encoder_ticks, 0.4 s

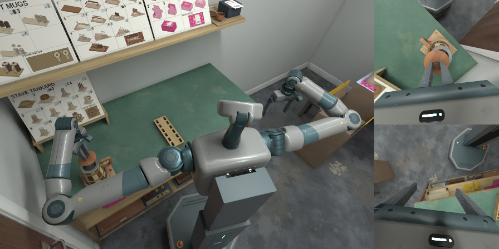R joints 48 89 -21 136 -71 109 -130, 336 -447 296, 0 0 -100, 0 100 0, 128. L joints 103 108 -89 116 92 -103 79, 302 643 228, 1 0 -100, -94 34 -1, 22. Torso joints 753. Base. Camera -361 321 1226, 60 -19 -78, -24 -97 6
2593,3056,1806,3590,1241,3288,564,128,3224,3279,1034,3371,3096,872,2942,22,753,0,0,2048

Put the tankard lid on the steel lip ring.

2590,3057,1804,3591,1238,3284,563,128,3171,3312,1041,3387,3091,912,2923,0,754,0,0,2048
